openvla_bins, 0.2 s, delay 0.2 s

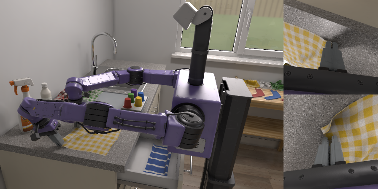R -327 153 1158, -4 91 41, 97 13 -19, 8. L -365 212 1010, 35 76 55, -93 20 32, 2. Base. Camera 1555, 4 -91 -41

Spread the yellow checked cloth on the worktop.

128 129 129 128 128 128 24 128 128 128 128 128 128 1 128 128 128
